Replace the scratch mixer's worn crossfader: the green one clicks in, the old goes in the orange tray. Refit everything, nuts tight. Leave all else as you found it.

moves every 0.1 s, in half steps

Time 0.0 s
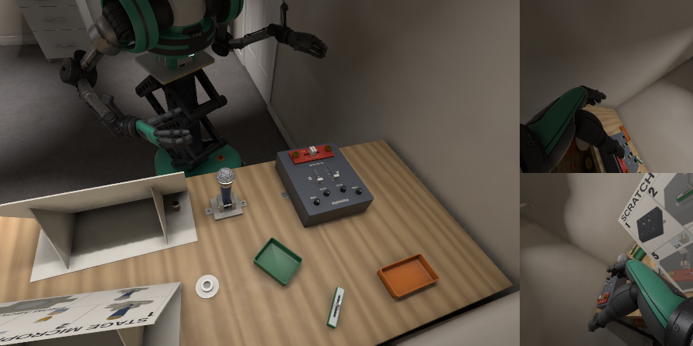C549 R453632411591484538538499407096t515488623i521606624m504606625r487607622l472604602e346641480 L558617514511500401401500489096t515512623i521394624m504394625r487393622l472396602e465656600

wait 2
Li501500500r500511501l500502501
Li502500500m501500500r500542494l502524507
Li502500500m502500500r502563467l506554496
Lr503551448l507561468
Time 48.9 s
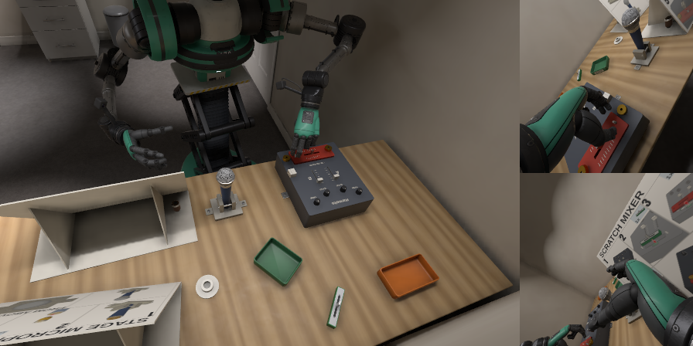C549 R446632388599484502502499400096t515488623i521606624m504606625r487607622l472604602e370641491 L545656416501600501523499597034t515477624i524429625m506428625r490460565l478461559e590596513

L542500512500574500500e502496518
L542498512498574500500e501504504
L543500514500576500500e498512490
L547502515500584500500e494518468
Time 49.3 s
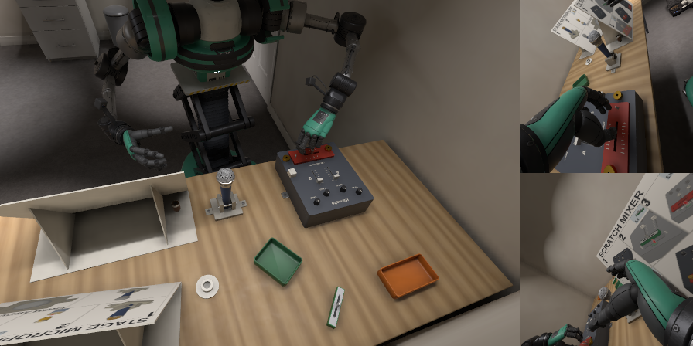C549 R446633388599484502502499400096t515488623i521606624m504606625r487607622l472604602e370641491 L554656419501600500570499571034t515477624i524428625m506428625r490460566l478461559e591597515

L551500516500596502500
L554504520502604500500
L554500520502608500500
L552502520502602500500e473498420
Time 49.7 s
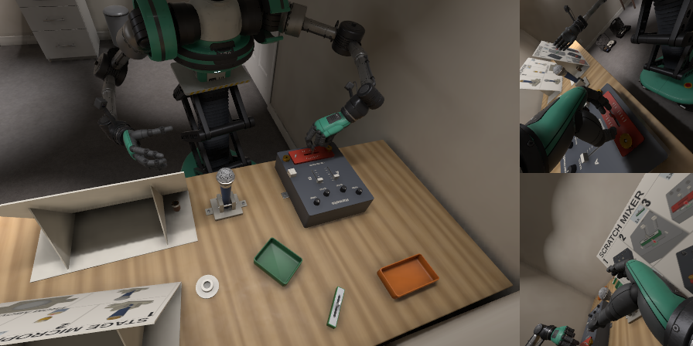C549 R446632388599484502502499400096t515488623i521606624m504606625r487607622l472604602e370641491 L565656423500600499600500505034t515477624i524428625m506428625r490460566l478461559e587600503

L547502517501592498500e472492425
L538500513501572498500e474492444
L527500510503550497500
L514500507503528497500
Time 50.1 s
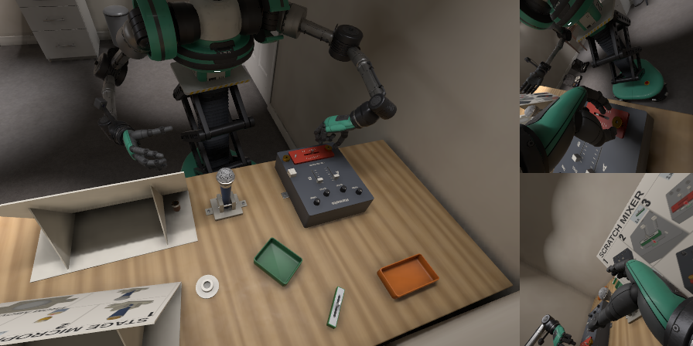C549 R446632388599484502502499400096t515488623i521606624m504606625r487607622l472604602e370641491 L574656425499600499588501453034t515477624i524428625m506428625r490460566l478461559e583599491

L505502503
hold
hold
L504508501
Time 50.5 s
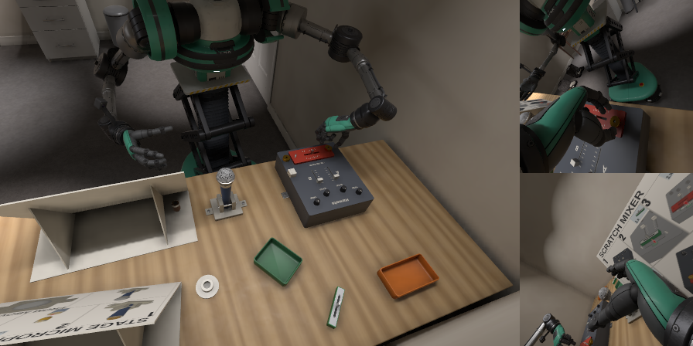C549 R446632388599484502502499400096t515488623i521606624m504606625r487607622l472604602e370641491 L574656426500600500586500449034t515477624i524428625m506428625r490460566l478461559e582599490

L507518502
L506520501
L502516500t500498500i500502500m500503500
L500514500t500496500i500504500m500505500
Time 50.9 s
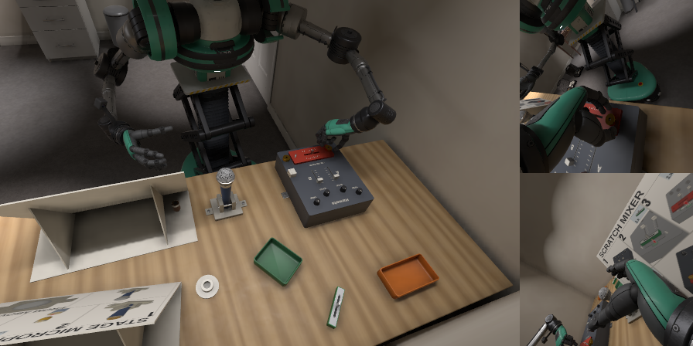C549 R446632388599484502502499400096t515488623i521606624m504606625r487607622l472604602e370641491 L575660426500600500586500449033t515477624i524429625m506429625r490460566l478461559e581600490

L500514500m500505500
L500508500t500496500i500504500m500505500
Lt500497500i500504500m500505500
Lt500497500m500502500
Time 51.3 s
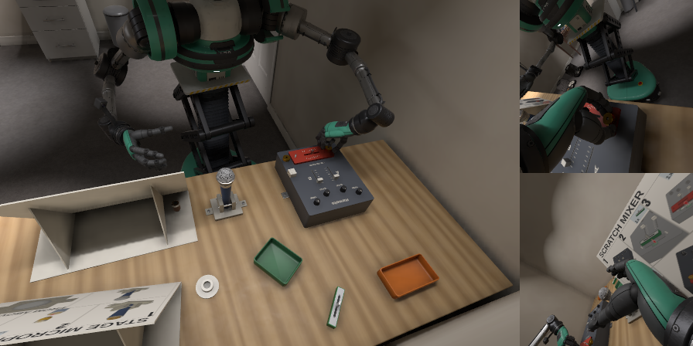C549 R446632388599484502502499400096t515488623i521606624m504606625r487607622l472604602e370641491 L575662426500600500586500449023t515472624i524434625m506435626r490460566l478461559e581601489

Lt500497500i500504500m500500499
Lt500497500i500504500
Lt500501500i500504500
Lt500497500i499500500m500503500
Lt501491498i499503499m500506499r500500498l501500498
L500500500500498500500m500505499r500500497
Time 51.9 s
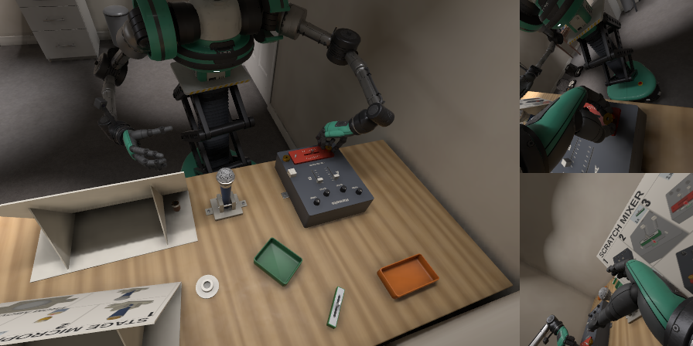C549 R446632388599484502502499400096t515488623i521606624m504606625r487607622l472604602e370641491 L575662426500600500586500449018t515470624i523437625m506435625r490460565l479460558e581601489

L500500500500488500500t501490497i499505498m500505498l501500497
L500500500500478500500r500500497
L500500500500464500500t501489497i499506499m500507498r500500497l501500498
L500498500498450500500l500500498
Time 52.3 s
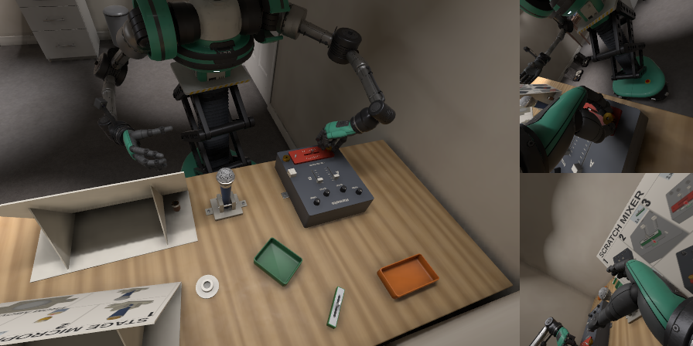C549 R446632388599484502502499400096t515488623i521606624m504606625r487607622l472604602e370641491 L575662426500600500595500468018t515469624i524437625m507436625r490460561l479460556e583602493

L500498500498432500500r500500497l500500498e529496559
L500500500500416500500t501489497i499507498m499507497l500500498
L502498500500402502500t501487496m499508497r500499497l500499498
L502498500499392502500t501485495i499508497m499509496l500499498
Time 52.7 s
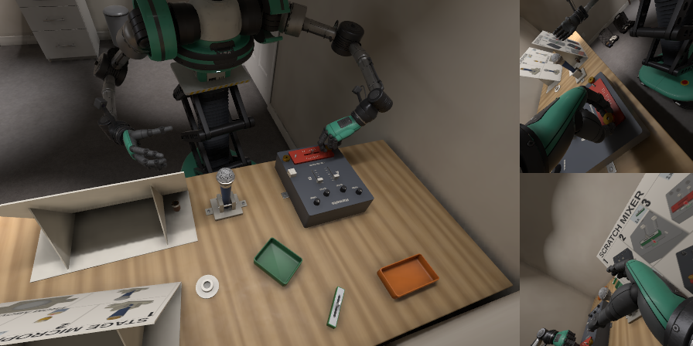C549 R446632388599484502502499400096t515488623i521606624m504606625r487607622l472604602e370641491 L575662426500600501595499531017t515469624i524437626m506436625r490460558l478460553e589601508

L502498500498388500500t501484495l500499498e517484605
L502498500498388500500r500499499
L502498500498400500500l500499499
L501498498498412500500
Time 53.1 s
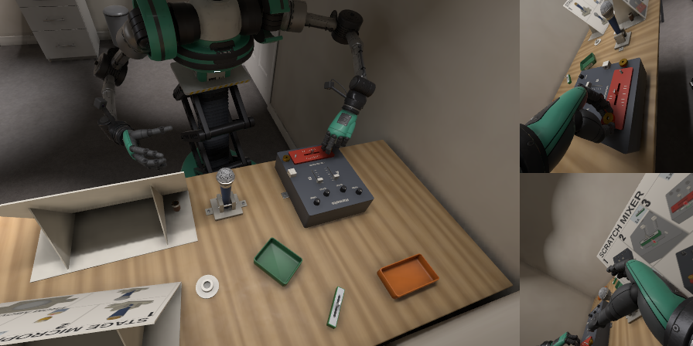C549 R446632388599484502502499400096t515488623i521606624m504606625r487607622l472604602e370641491 L575662426500600501547499589016t515468624i524437625m506437625r490459557l478459551e591598527

L500498498498418500500i498509497m500508497r499499499
L500498500498420500500
L500498500498422500500
L500498500500420500500
